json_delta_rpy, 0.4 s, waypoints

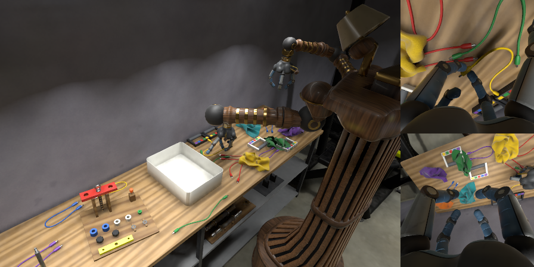R 561 -131 483, 5 -6 -100, 79 61 1, 60, tips 0 -40 179, 40 0 179, 0 39 179, -39 0 179. L 632 245 67, 0 0 -100, -1 100 0, 163, tips 0 148 155, 15 0 178, 0 -34 132, -13 0 177. Base. Camera -479 1331 1170, 66 -52 -54, -59 -81 5

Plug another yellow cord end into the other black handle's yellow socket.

{"right": {"position": {"x": 0.2, "y": 0.1, "z": 0.5}, "rotation": {"roll": -0.1, "pitch": 0.0, "yaw": 0.4}, "thumb": {"thumb_x": 0.0, "thumb_y": -0.5, "thumb_z": -0.4}, "index": {"index_x": 0.9, "index_y": 0.4, "index_z": 0.0}, "middle": {"middle_x": -0.2, "middle_y": -0.3, "middle_z": -0.8}, "ring": {"ring_x": -0.3, "ring_y": -0.1, "ring_z": 0.1}}, "left": {"position": {"x": 46.2, "y": -26.6, "z": 1.9}, "rotation": {"roll": -0.1, "pitch": -0.3, "yaw": 34.8}, "thumb": {"thumb_x": 0.0, "thumb_y": 0.1, "thumb_z": -0.1}, "index": {"index_x": -14.5, "index_y": 0.1, "index_z": -7.8}, "middle": {"middle_x": 0.0, "middle_y": -0.1, "middle_z": -0.1}, "ring": {"ring_x": 14.1, "ring_y": 0.0, "ring_z": -8.5}}, "base": {"forward": 0.0, "left": -0.4, "turn_left": 0.0}}
